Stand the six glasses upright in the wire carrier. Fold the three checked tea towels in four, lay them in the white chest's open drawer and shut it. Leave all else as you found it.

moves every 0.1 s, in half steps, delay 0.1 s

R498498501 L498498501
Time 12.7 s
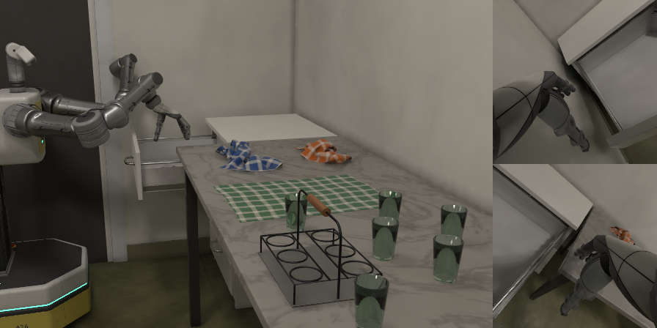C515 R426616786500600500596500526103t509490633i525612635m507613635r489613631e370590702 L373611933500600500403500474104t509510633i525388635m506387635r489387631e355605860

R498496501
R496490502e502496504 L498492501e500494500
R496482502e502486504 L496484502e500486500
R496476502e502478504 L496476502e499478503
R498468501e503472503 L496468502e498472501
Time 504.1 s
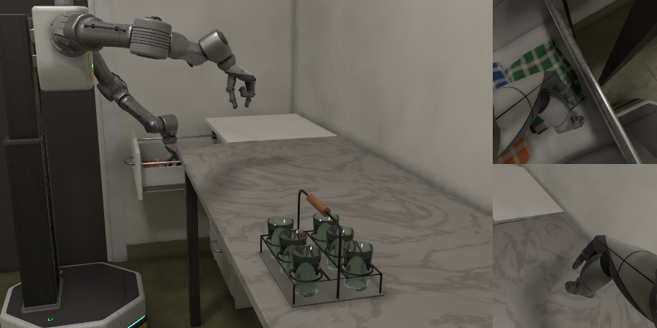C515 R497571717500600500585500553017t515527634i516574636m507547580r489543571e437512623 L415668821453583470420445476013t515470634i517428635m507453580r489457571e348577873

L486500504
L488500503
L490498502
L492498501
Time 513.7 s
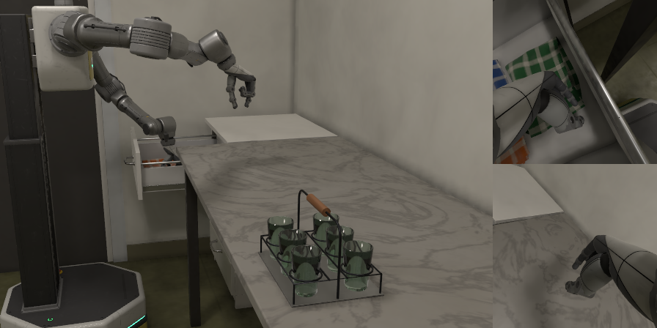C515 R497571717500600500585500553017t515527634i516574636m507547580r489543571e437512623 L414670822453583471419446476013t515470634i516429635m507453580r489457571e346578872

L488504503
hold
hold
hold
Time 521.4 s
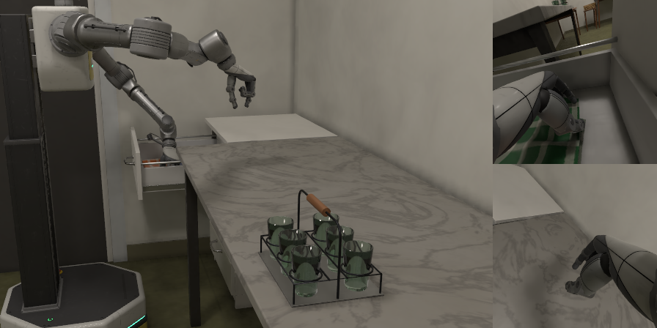C515 R497571717500600500585500553017t515527634i516574636m507547580r489543571e437513623 L411673827474594480447503584024t514477634i517421636m507453580r489457571e356564881

L495504498503500503500
L495502498506500504500t500501500
L497502497
hold
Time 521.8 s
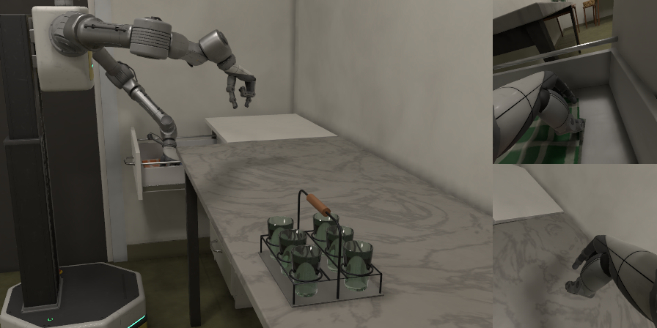C515 R497571717500600500585500553017t515527634i516574636m507547580r489543571e437513623 L410673827472594483447499585023t514477634i517421636m507453580r489457571e357563881

Li499500500
L496504500
L497504497501498502500t500498500i500501500
L497502497501496502500t501491499i501507499m500500499r500500499
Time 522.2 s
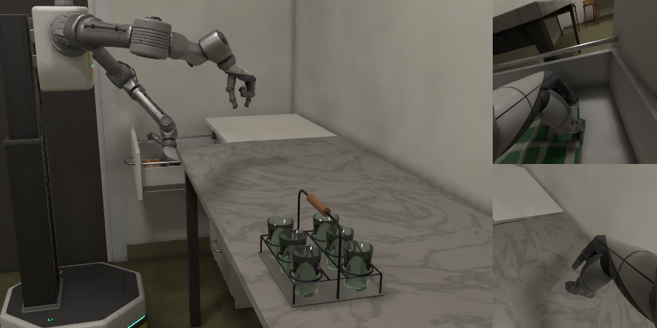C515 R497571717500600500585500553017t515527634i516574636m507547580r489543571e437512622 L411673827472594483447499585024t514477634i516422635m507453580r489457571e357563881

L498502494501494502500t501485497i501514497m500500496r500500497
L498504494501492502500t502482496i502517496
L498502494502492499500t501486497i502514497m500500496r500500497
L498502494502492499500t500491498i501508498m500500497r500500497
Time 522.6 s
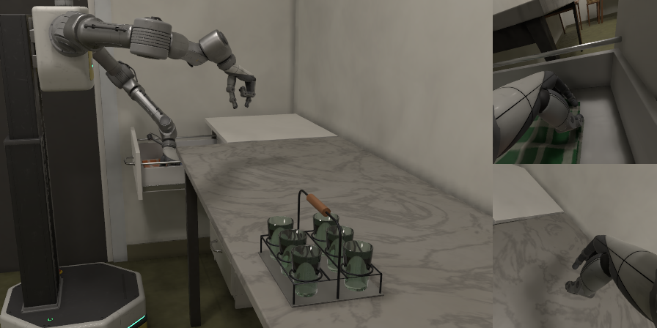C515 R497571717500600500585500553017t515527634i516574636m507547580r489543571e437513623 L411673826471594482443498582004t516464632i518434633m507453576r489456569e357563881

L500500496500494500500t499494499i500505499m500500497r500500497
L500500496500494500500t499495499i500505499m500500497r500500497
L500502496501492502500t499494499m500500497r500499497
L499502494501492502500t500494498i501506498m500500497r500499497
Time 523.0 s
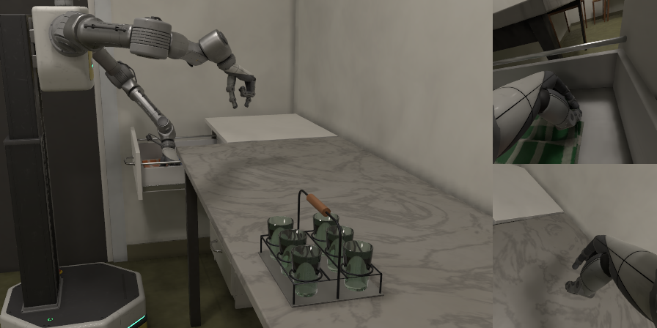C515 R497571717500600500585500553017t515527634i516574636m507547580r489543571e437512622 L411674826472594482439498579000t518457631i518441632m507453573r489456565e356563881

L499502494500492500500t500492497i501506498m500500497r500499497
L500504496502494499500t500492497i501507498m500499497
L500504496502494499500t500492497r500499498
Lt500491497m500499499
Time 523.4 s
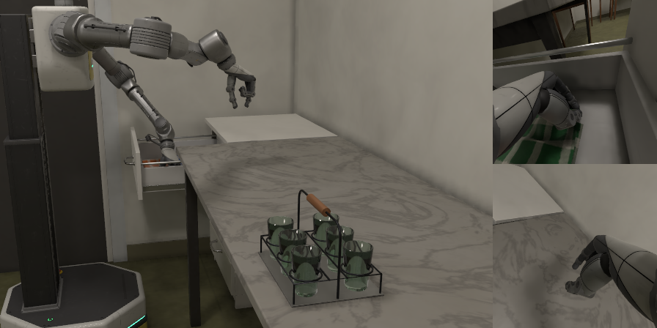C515 R497571717500600500585500553017t515527634i516574636m507547580r489543571e437512623 L411674825473594481435497576000t517458632i518442632m507453569r489455562e356563881

Lt500490497i501507498r499498499
Lt500490497
L497504499t500490497
Lt500490497
L497504499t500492498i500505499
L497502499t500495499i500502500
L496498502t500496499i500501500
L495496504t500497500i500499501
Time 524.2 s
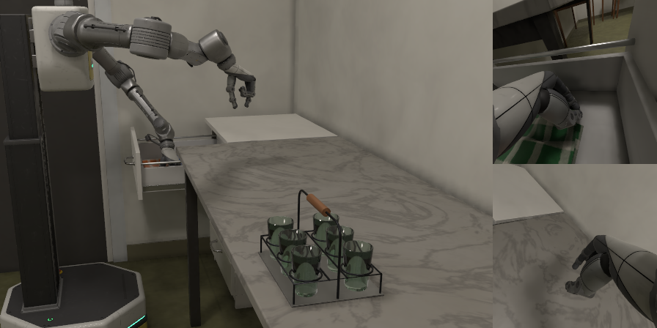C515 R497571717500600500585500553017t515527634i516574636m507547580r489543571e437513623 L412674824473594481434497575000t517459633i518443633m507452568r488453560e356563882

L494494507t499499500i499498501m500500501r501501501
L493494505t499501501i499498501m500500502r501501502
L496496502t499506501i499494501m500501505r500502505
Lt498511501i499489501m499501509r500502508
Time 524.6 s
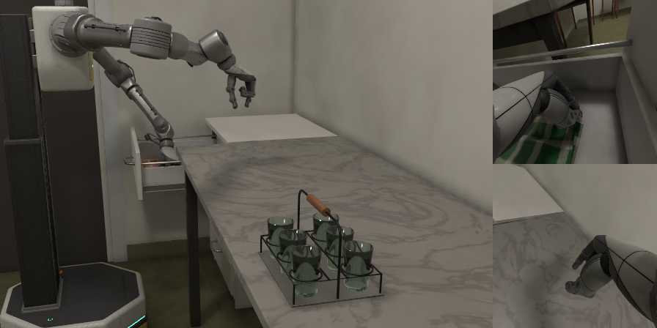C515 R497571717500600500585500553017t515527634i516574636m507547580r489543571e437513622 L411673825473594481434496575000t517458633i518440634m507452569r489454561e355562882

L500498500t498512501i499489501m499501506r500502508
Lr500501506
Li499496500m500500502
Li499497500
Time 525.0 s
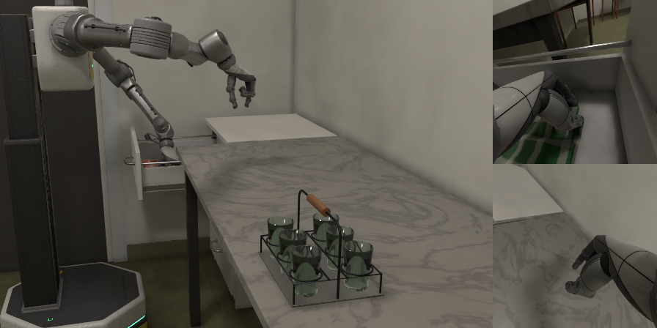C515 R497571717500600500585500553017t515527634i516574636m507547580r489543571e437512622 L411673825473594481434496575013t515470634i517429635m507453576r489456570e355562882

Lm500500502
L499492498m500500502
L503480497i500498500m500500502
L505462502503500501500i500499500
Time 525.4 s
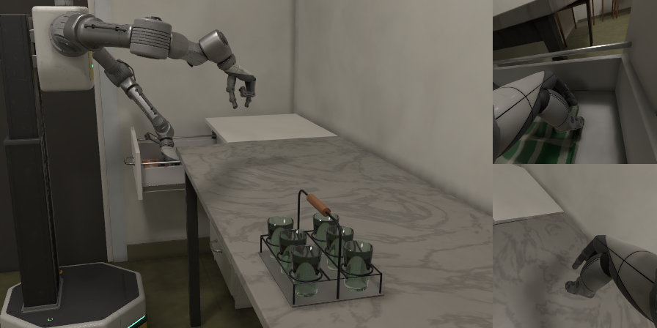C515 R497571717500600500585500553017t515527634i516574636m507547580r489543571e437513622 L411672825473594481434496575016t515472634i516427635m507453579r489456571e355561883

L506442513505498502500i500501500
L509430525512494503500
L512432532519488505500
L513432536524486505500
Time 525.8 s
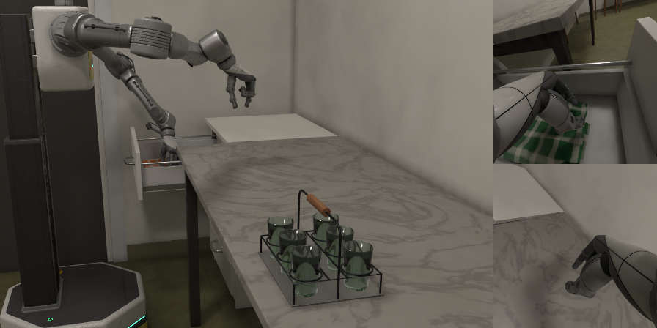C515 R497571717500600500585500553017t515527634i516574636m507547580r489543571e437512622 L413660829472595486432490572016t515472634i516427636m507453580r489456571e355553887

L513434536527486506500
L511440535522482506500
L505448533514474503500
L499456529508468499500
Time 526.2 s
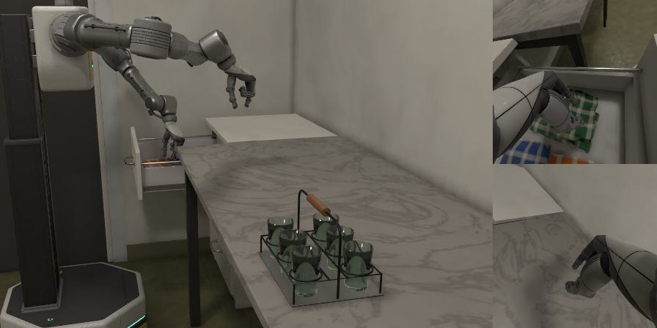C515 R497571717500600500585500553017t515527634i516574636m507547580r489543571e437512622 L416647838469595499424476560016t515472634i516427636m507453580r489456571e351544892

L496460526506466498500
L495460524505466496500
L494462522505468496500
L495462524505466496500
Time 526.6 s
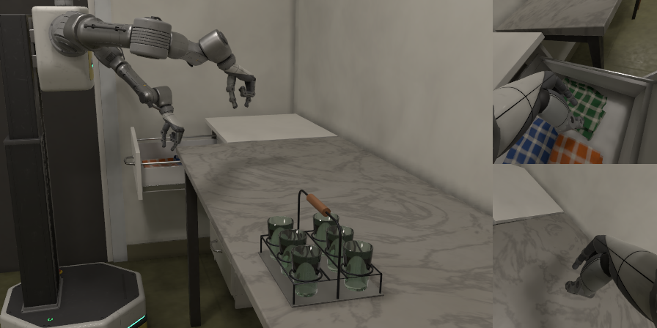C515 R497571717500600500585500553017t515527634i516574636m507547580r489543571e437512622 L415639842471596496412475541016t515472634i516427636m507453580r489456571e342541894

L495462524505466496500
L495462524503466497500
L494462522503466497500
L492464521504468494500
